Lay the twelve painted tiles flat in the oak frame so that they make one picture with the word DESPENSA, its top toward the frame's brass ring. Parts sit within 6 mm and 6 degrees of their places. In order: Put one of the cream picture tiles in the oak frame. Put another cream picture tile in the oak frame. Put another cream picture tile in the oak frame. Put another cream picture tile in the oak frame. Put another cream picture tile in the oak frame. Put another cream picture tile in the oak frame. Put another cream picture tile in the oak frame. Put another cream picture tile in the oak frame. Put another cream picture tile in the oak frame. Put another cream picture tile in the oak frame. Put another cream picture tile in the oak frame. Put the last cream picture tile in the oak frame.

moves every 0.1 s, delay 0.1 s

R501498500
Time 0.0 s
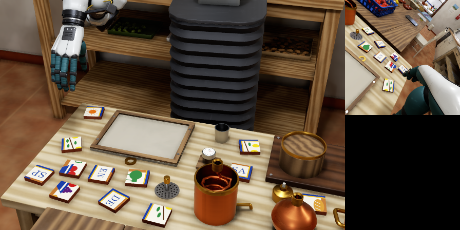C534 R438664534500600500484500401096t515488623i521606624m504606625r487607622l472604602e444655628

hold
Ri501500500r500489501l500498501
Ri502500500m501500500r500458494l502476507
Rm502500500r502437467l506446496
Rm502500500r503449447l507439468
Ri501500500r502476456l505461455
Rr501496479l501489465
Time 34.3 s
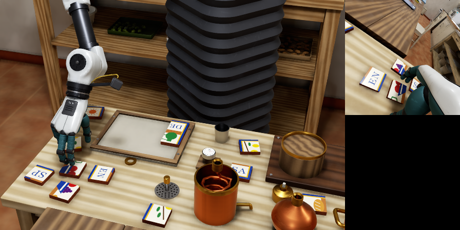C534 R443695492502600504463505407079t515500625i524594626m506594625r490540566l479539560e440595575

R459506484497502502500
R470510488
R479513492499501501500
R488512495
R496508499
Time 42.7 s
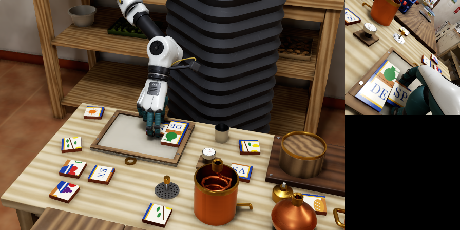C534 R493704529500600500474500403050t514512624i524577625m506577626r490543556l478542551e464627619

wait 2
R501500499t501507500i500497500m500497500
Rt500501500i500501500m500500501
R501500498t500498500i500502500m500503500
R500500498t500496500i500505500m500505500
R500498497503501499500t500495500i500507500m500510500r500499502l500499501
R500497498506502498500i500507500m500510500r500497503l501497503
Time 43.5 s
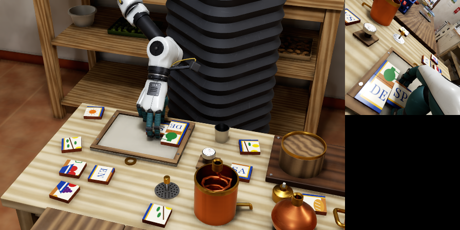C534 R493704528500600500474500403056t514508624i524580625m506579625r490543556l478542551e464627618

R500496498508502498500t501500500i500505500m500509500r500498506l501498505
R501495499507502498500t501502500i500501500m501503500r500499504
R502496501505501499500r500500503l500500502
R503498505m500499500r500500502l500500502
R505498509t500501500m500498500r500500502
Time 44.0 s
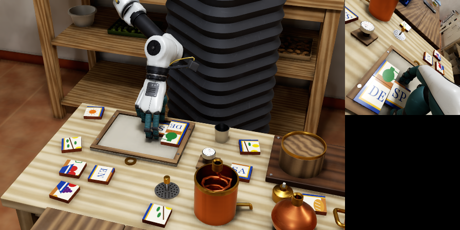C534 R493703529503599511471511405064t515507624i524586625m507588625r490540562l478539556e461626614

R506498512m500498500r500500502
R506499513m500498500r500500502l500500502
R505500512r500500502
R505499509r500500502
R504499506l501500501
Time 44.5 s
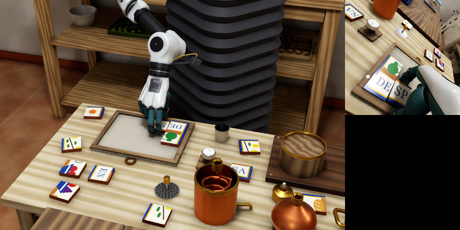C534 R495703535503599511471511405063t515508624i524586625m506586625r490540565l478539559e463626619

hold
hold
hold
R501496499t500492500i500508500m500508500
R501493498i500509500m500509500
R500487498
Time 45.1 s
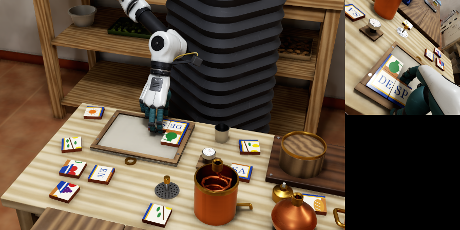C534 R496702535503599511471511405066t515507624i524588625m506588625r490540566l479539559e464626621

R499483497t500498500i500501500m500501500
R495481490499500500500
R489485481
R479491468498499501500
R471496457498498501500
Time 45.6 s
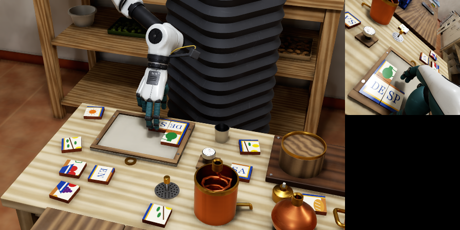C534 R493695531503599510471510405078t515500624i524594625m506594625r490540566l479539559e456620614

R465498448497498501500
R462498443496498501500
R460498441496498501500
R460498442496498501500
R462501445496499502500
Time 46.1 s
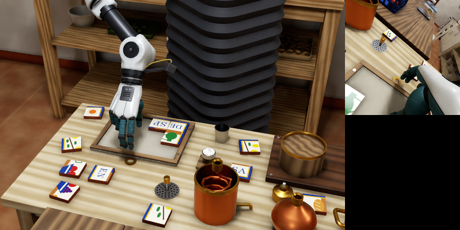C534 R475695506502600505474506403078t515500624i524594625m506594625r490540566l479539559e443607588

R464505449496499502500
R472511460497499501500
R481514473498499501500
R492513486
R498508495
